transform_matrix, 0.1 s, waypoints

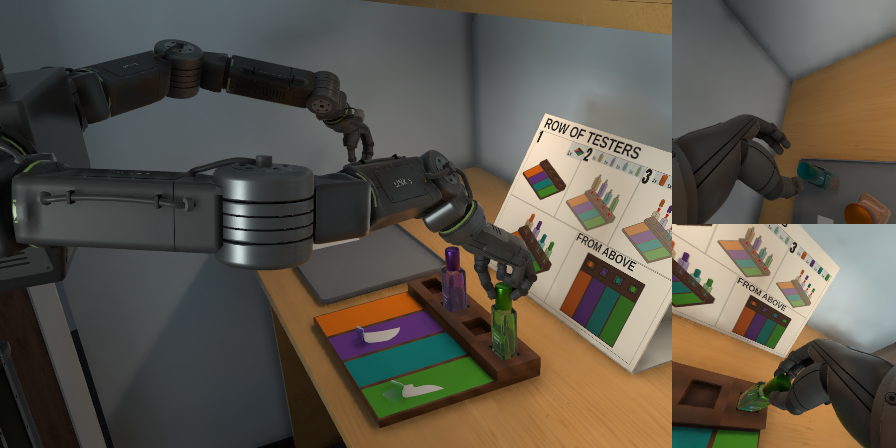R 677 -131 132, 2 4 -100, 97 -25 1, 16, tips 13 26 105, 20 54 106, 5 53 105, -8 36 47, -18 35 43. L 622 511 145, 0 0 -100, -68 -73 0, 38, tips 12 -14 104, 20 -65 105, 5 -65 105, -8 -34 56, -18 -33 50. Base. Camera 344 -901 604, 13 91 -39, 97 -19 -12
right matrix: 0.245 0.969 0.017 0.677 0.968 -0.245 0.044 -0.131 0.047 0.006 -0.999 0.132; gripper: 0.016; thumb: 0.013 0.026 0.105; index: 0.020 0.054 0.106; middle: 0.005 0.053 0.105; ring: -0.008 0.036 0.047; little: -0.018 0.035 0.043
left matrix: 0.733 -0.680 -0.003 0.622 -0.680 -0.733 0.002 0.511 -0.004 0.000 -1.000 0.145; gripper: 0.038; thumb: 0.012 -0.014 0.104; index: 0.020 -0.065 0.105; middle: 0.005 -0.065 0.105; ring: -0.008 -0.034 0.056; little: -0.018 -0.033 0.050
base: 0.000 0.000 0.000

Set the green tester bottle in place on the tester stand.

right matrix: 0.245 0.969 0.018 0.677 0.968 -0.246 0.044 -0.131 0.047 0.007 -0.999 0.122; gripper: 0.002; thumb: 0.014 0.041 0.100; index: 0.019 0.045 0.103; middle: 0.006 0.047 0.103; ring: -0.008 0.034 0.048; little: -0.018 0.034 0.044
left matrix: 0.731 -0.682 -0.001 0.622 -0.682 -0.731 0.002 0.512 -0.002 0.000 -1.000 0.144; little: -0.018 -0.033 0.049
